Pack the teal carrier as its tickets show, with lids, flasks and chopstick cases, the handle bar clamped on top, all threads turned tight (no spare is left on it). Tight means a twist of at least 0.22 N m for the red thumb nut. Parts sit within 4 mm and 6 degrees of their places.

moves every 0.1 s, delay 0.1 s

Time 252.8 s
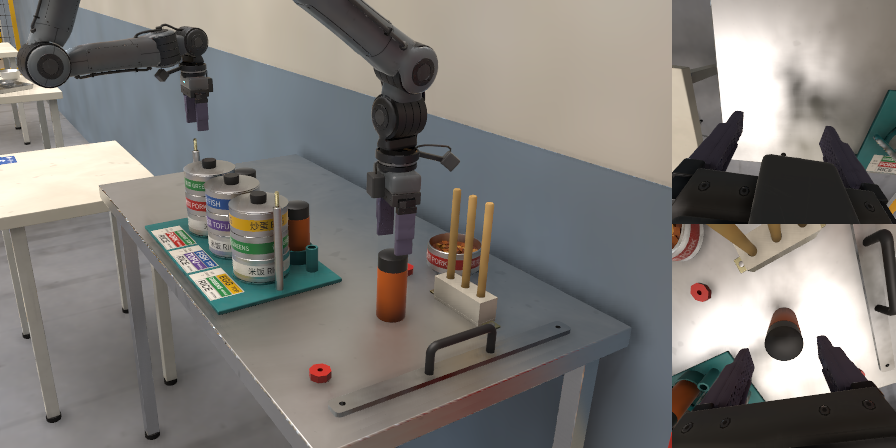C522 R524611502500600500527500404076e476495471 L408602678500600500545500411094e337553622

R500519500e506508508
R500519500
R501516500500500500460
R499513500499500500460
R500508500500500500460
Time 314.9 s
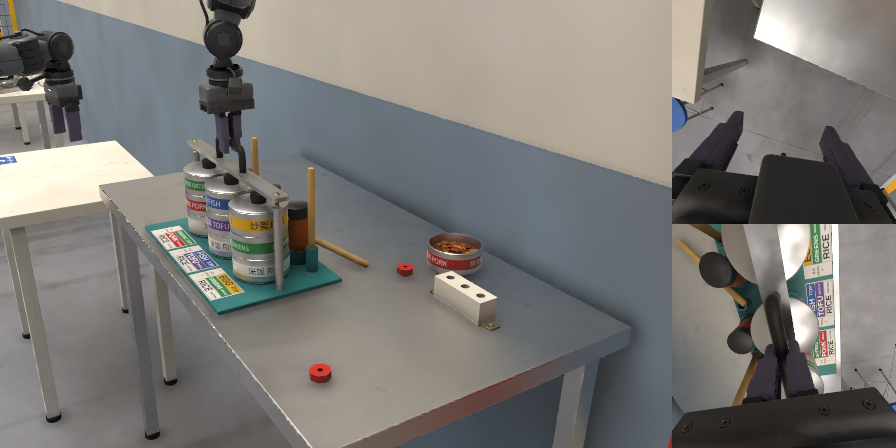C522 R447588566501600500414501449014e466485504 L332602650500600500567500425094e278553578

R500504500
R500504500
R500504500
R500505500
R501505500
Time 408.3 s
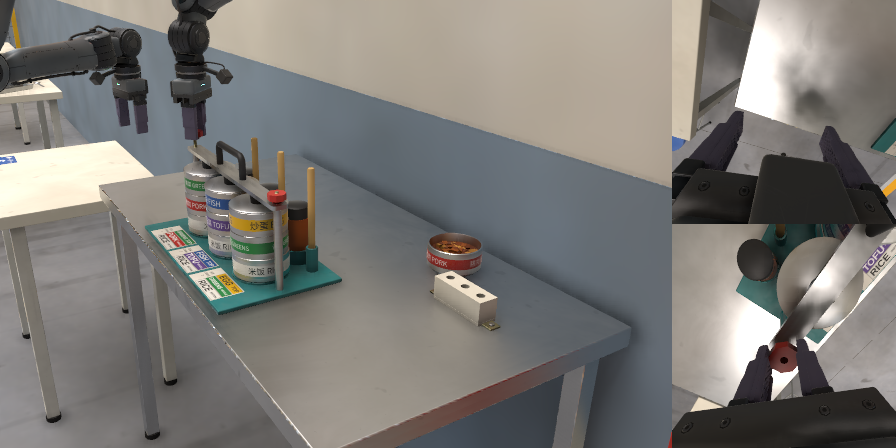C522 R420592611499600500475499403031e482492583 L368602670500600500566500425094e313553598

hold
R501502500
R502502500
hold
R501503499
R501503498
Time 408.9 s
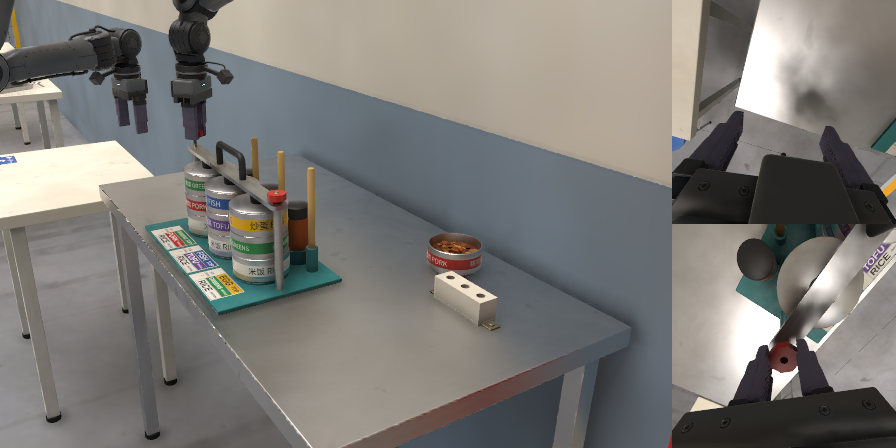C522 R421592611498600500475499403031e482492583 L367602670500600500566500425094e313553598

R501503497
R500502497
R499503497
hold
R497503498
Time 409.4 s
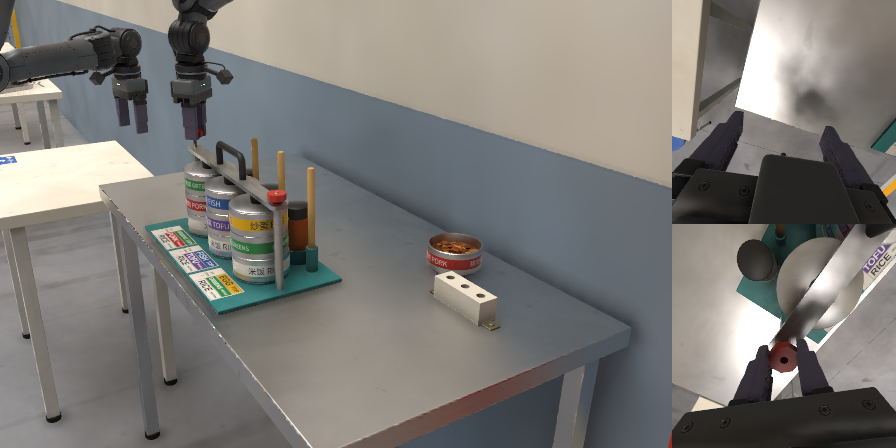C522 R421592611499600500475500403031e482493583 L368602670500600500566500425094e313553598

hold
R496503499
R496503500
R497503501
R499502501
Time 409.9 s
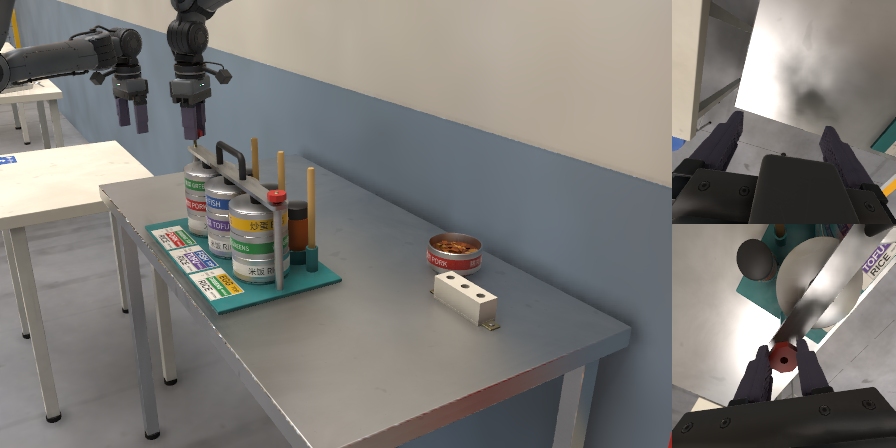C522 R420592611499600500475500403031e481493584 L368602670500600500566500425094e313553598

R499500500
R499501499
R500502499
R500503500500500500500
R500503500
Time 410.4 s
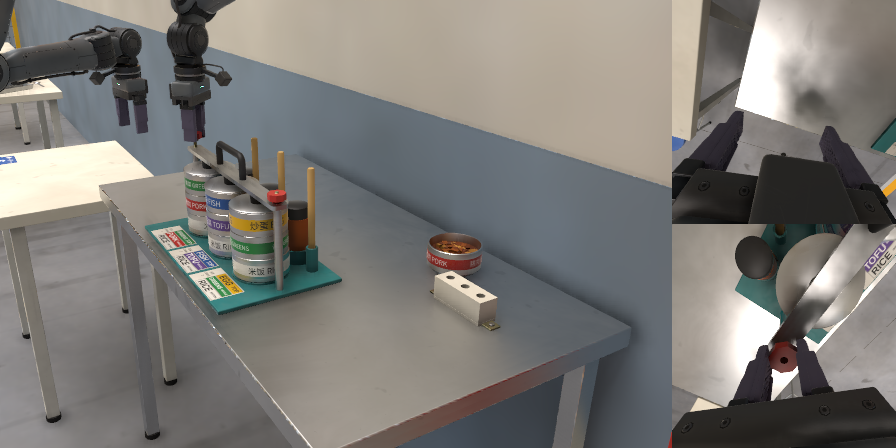C522 R420594611499600500475500403031e481493584 L367602670500600500566500425094e313553598

R500503500
R500503500
R500503500
R500502500
R500502500
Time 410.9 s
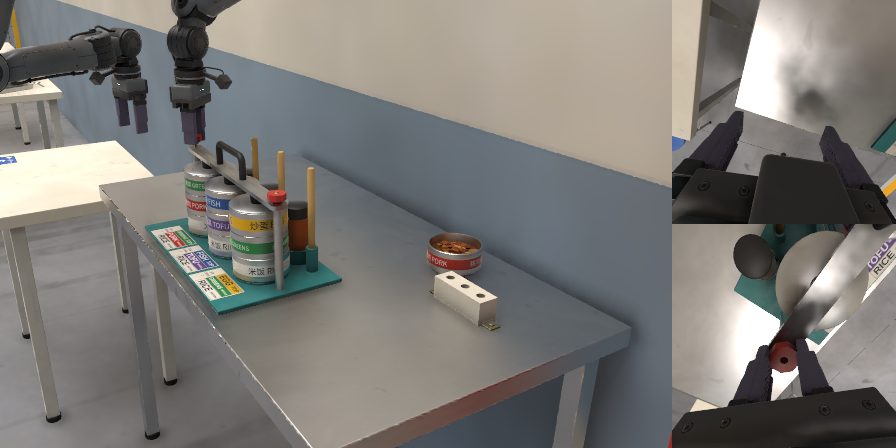C522 R420595611499600500475500403031e481495584 L367602670500600500566500425094e313553598

R500503500
R500503500
R500503500
R499503500
R499504500500500499500
R500504499
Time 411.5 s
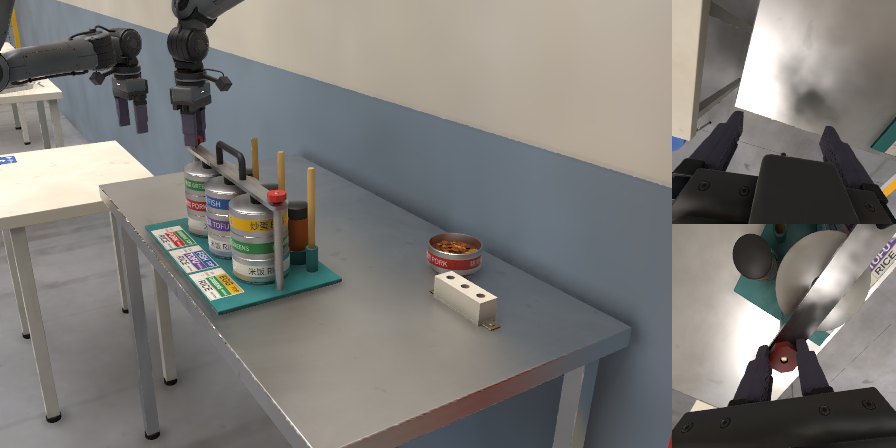C522 R420596611499600500475500403031e481495584 L368602670500600500566500425094e313553598

hold
R500503499500500500500
hold
hold
R500500500
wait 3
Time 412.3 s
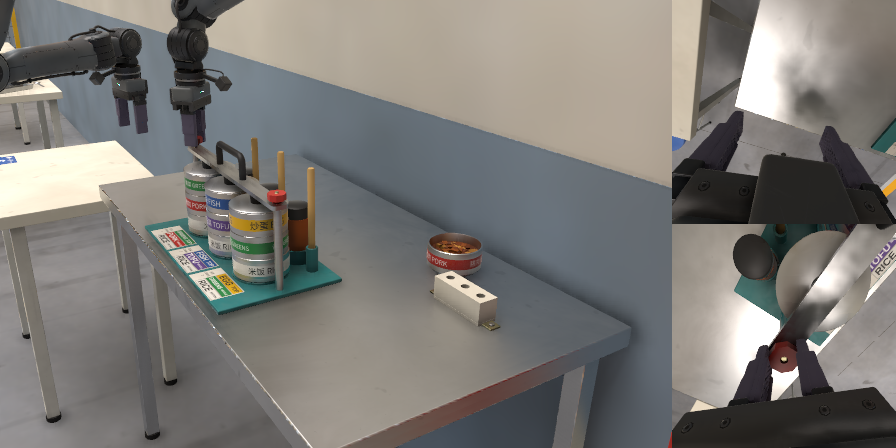C522 R420596611499600500475500403031e481495584 L367602670500600500566500425094e313553598

hold
R500500500500523500500
R499500499500546500500
R499500499500552500500e501509495
R499500499500552500500e500498501
R499500499499553500500
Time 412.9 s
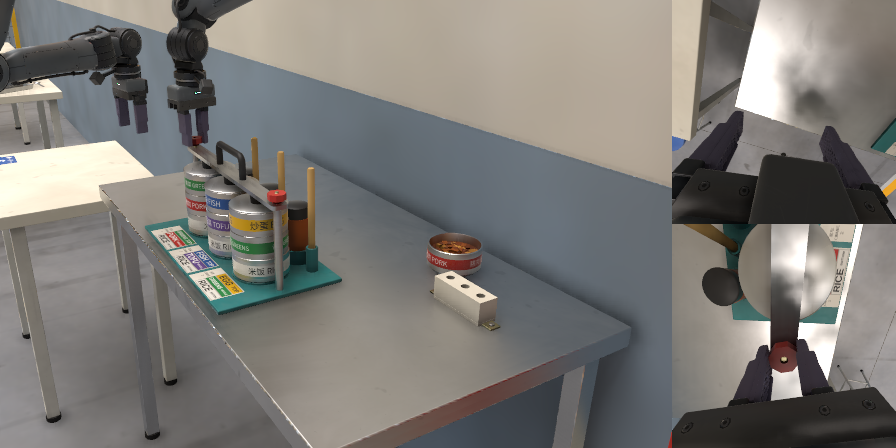C522 R420596611500600500422500438031e481499582 L367602670500600500566500425094e313553598

R499500499499554500500e502508495
R499500499500553500500e500501500
R499500499500548501510e500497501
R499500499499530501500
R499500499499511500500
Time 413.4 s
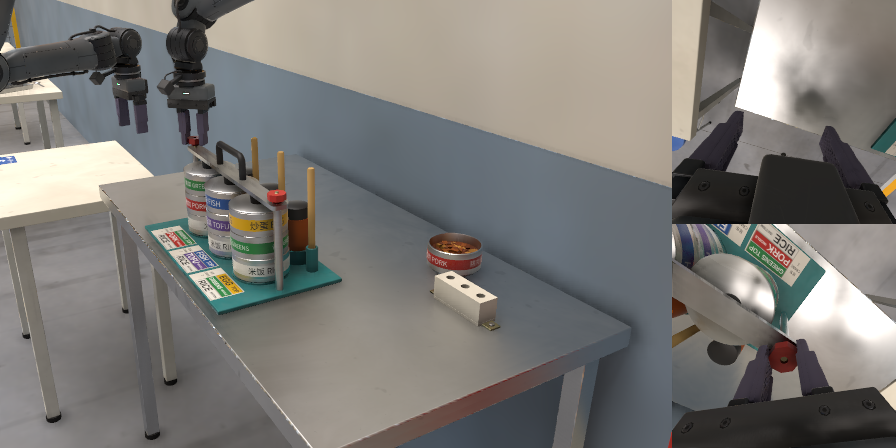C522 R420596611500600500405500530031e481500581 L367602670500600500566500425094e313553598

hold
R499500500500500501500
hold
hold
hold
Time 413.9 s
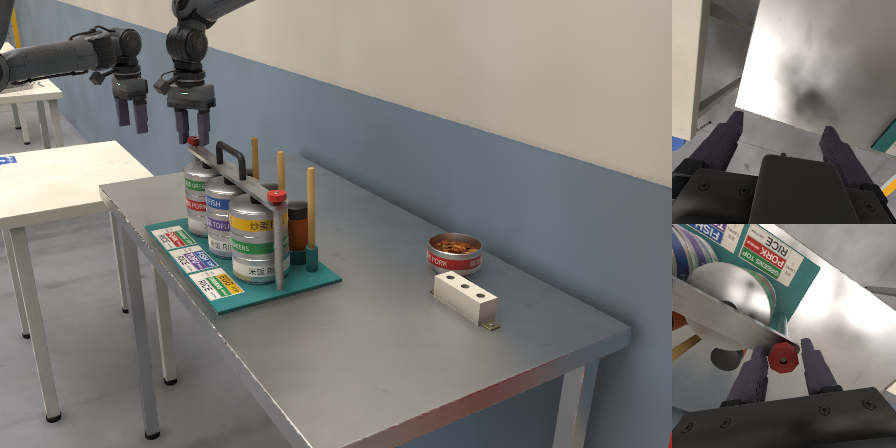C522 R419596611499600500405499532041e481500581 L367602670500600500566500425094e313553598

hold
R501500500500493500500
R501500501500484500500
R501500501500470500500
R500500500500458500500e498488508
R500500500501452500500
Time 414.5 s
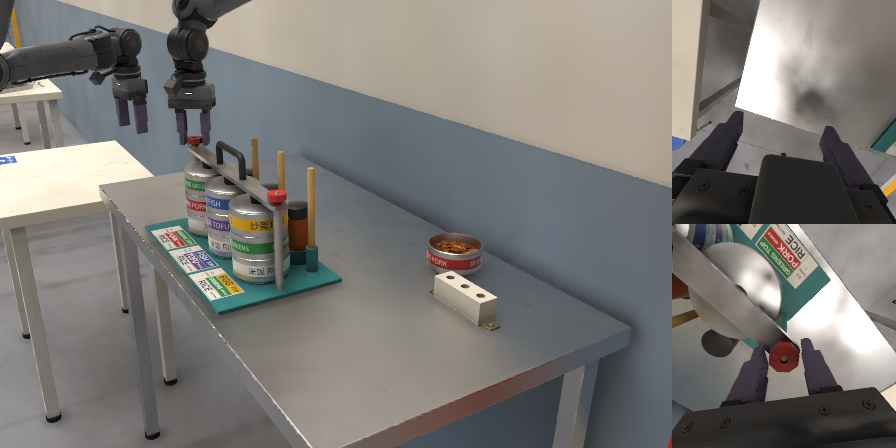C522 R420596611499600500400499498041e481498582 L367602670500600500566500425094e313553598

R500500500501451500500
R500500500500451500500e496486509
R500500500500451500500
R501500500501451500500
R500500500501451500500e495485509
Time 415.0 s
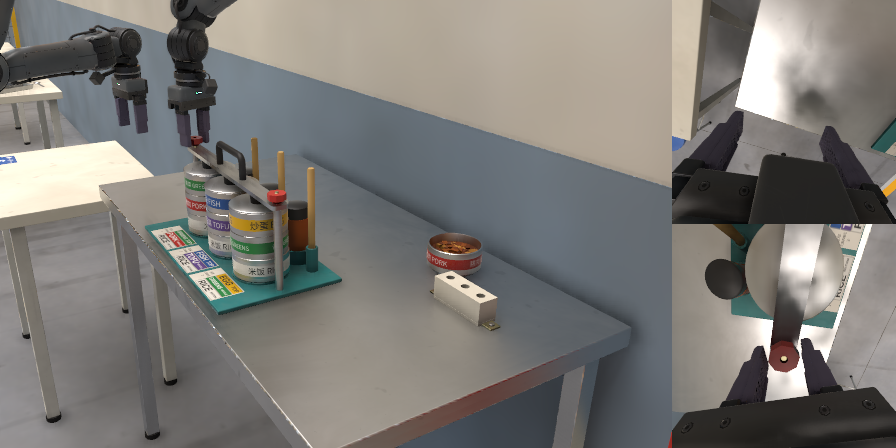C522 R420596611499600500443500418041e480491586 L367602670500600500566500425094e312553598

R499500500500451500500
R500499500500451499500
R500500500500451500500
R500500500500451500500e493486509
R500500500501451500500
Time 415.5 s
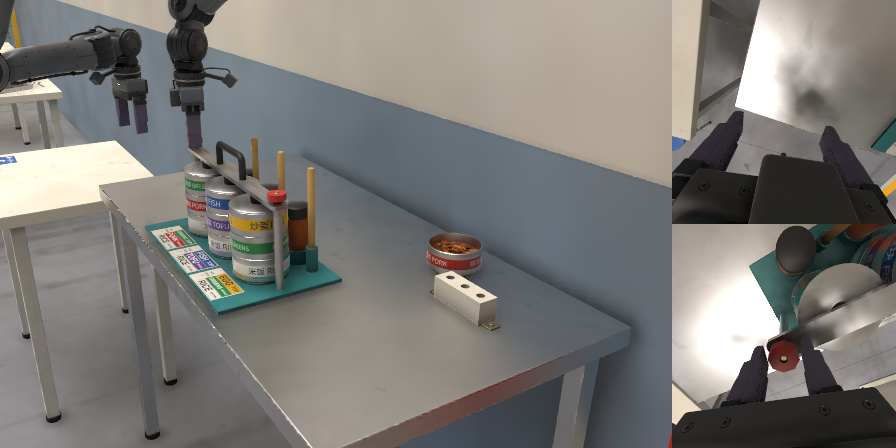C522 R420596611500600500542500409041e476482592 L367602670500600500566500425094e312553598

R500500500501451500500e492484509 Le500500500
R500500500500451500500
R500500500500451500500e498496502
R500500500500451500500
R500499500500451500500e501501499 Le500500500
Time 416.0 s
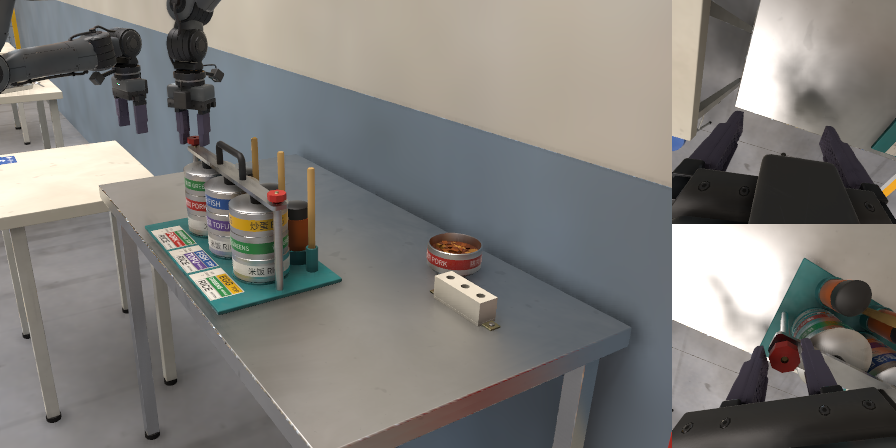C522 R420597611499600500596501473041e473477595 L367602670500600500566500425094e312554598

R500499501500451500500
R500501499500454500460e502503498
R500500500501471500500
R500500500500490500500e503503498
R500500500500498500500
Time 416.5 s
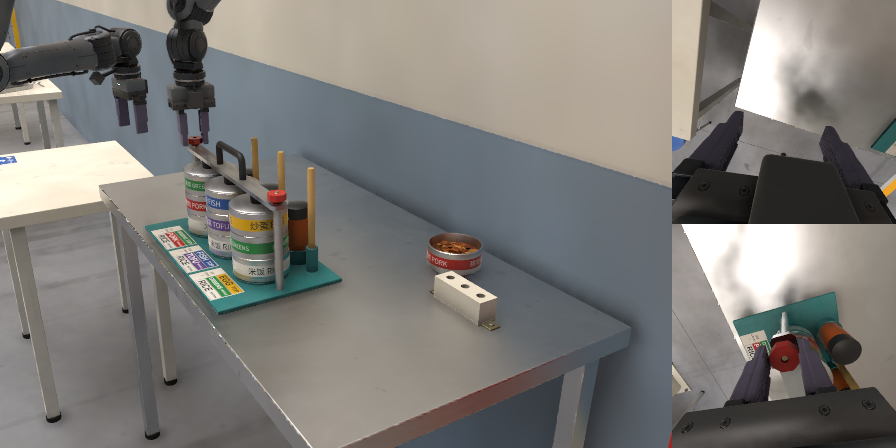C522 R420596611500600500590500544031e473477595 L368602670500600500566500425094e313553598

hold
hold
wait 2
R499500500500522500500
R499500500500544501500
R499500500500550501500
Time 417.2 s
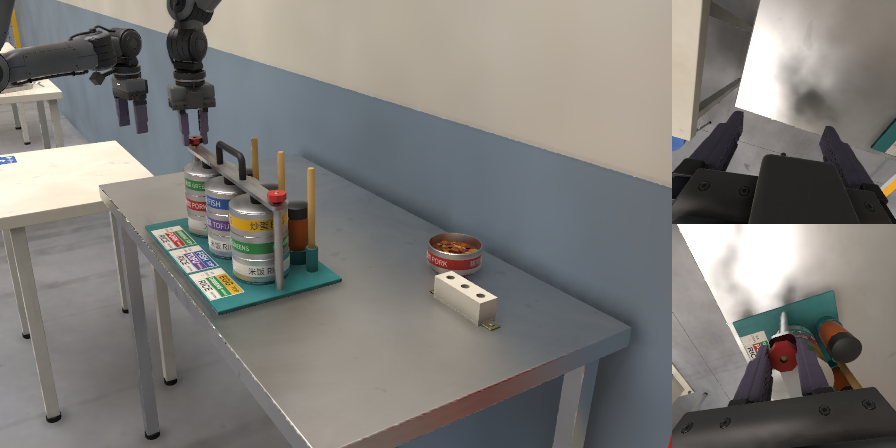C522 R420596611500600500595500532031e474479594 L368602670500600500566500425094e313553598

R500500500499551500500
R500500500500552501500e506513491
R500500500500551501500
R500500500499551501500
R500500500500551501500
